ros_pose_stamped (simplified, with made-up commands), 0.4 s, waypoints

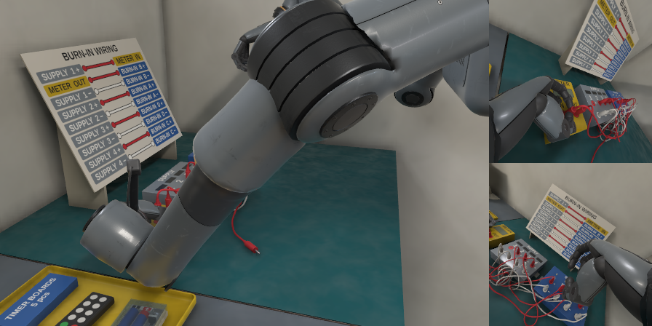R 535 -273 261, 8 18 -98, 98 17 11, 7, tips 18 30 108, 25 63 109, 6 44 75, -13 40 67. L 597 129 70, -29 -91 -30, -94 22 26, 0, tips 16 -35 107, 25 -55 109, 6 -45 63, -14 -43 56. Base. Camera 252 762 424, 26 -90 -35, -96 -28 0
right_pose: {position: {x: 0.5349, y: -0.2731, z: 0.2606}, orientation: {x: -0.635, y: -0.766, z: -0.094, w: 0.025}}
right_gripper: {position: 0.0073}
right_thumb: {thumb_x: 0.0175, thumb_y: 0.0296, thumb_z: 0.1078}
right_index: {index_x: 0.0254, index_y: 0.0631, index_z: 0.1091}
right_middle: {middle_x: 0.0056, middle_y: 0.0436, middle_z: 0.0751}
right_ring: {ring_x: -0.0131, ring_y: 0.0401, ring_z: 0.0671}
left_pose: {position: {x: 0.5970, y: 0.1287, z: 0.0704}, orientation: {x: 0.561, y: -0.580, z: 0.278, w: 0.521}}
left_gripper: {position: 0.0000}
left_thumb: {thumb_x: 0.0156, thumb_y: -0.0353, thumb_z: 0.1069}
left_index: {index_x: 0.0247, index_y: -0.0551, index_z: 0.1091}
left_middle: {middle_x: 0.0056, middle_y: -0.0453, middle_z: 0.0634}
left_ring: {ring_x: -0.0136, ring_y: -0.0431, ring_z: 0.0558}
base: {forward: 0.0000, left: 0.0000, turn_left: 0.000}

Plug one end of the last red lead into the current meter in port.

right_pose: {position: {x: 0.5360, y: -0.2731, z: 0.2601}, orientation: {x: -0.635, y: -0.766, z: -0.094, w: 0.025}}
right_thumb: {thumb_x: 0.0174, thumb_y: 0.0295, thumb_z: 0.1078}
right_index: {index_x: 0.0257, index_y: 0.0626, index_z: 0.1087}
right_middle: {middle_x: 0.0056, middle_y: 0.0435, middle_z: 0.0743}
right_ring: {ring_x: -0.0130, ring_y: 0.0399, ring_z: 0.0678}
left_pose: {position: {x: 0.5971, y: 0.1287, z: 0.0669}, orientation: {x: 0.562, y: -0.579, z: 0.276, w: 0.522}}
left_gripper: {position: 0.0005}
left_thumb: {thumb_x: 0.0210, thumb_y: -0.0526, thumb_z: 0.0980}
left_index: {index_x: 0.0237, index_y: -0.0377, index_z: 0.0947}
left_middle: {middle_x: 0.0056, middle_y: -0.0452, middle_z: 0.0635}
left_ring: {ring_x: -0.0134, ring_y: -0.0427, ring_z: 0.0561}
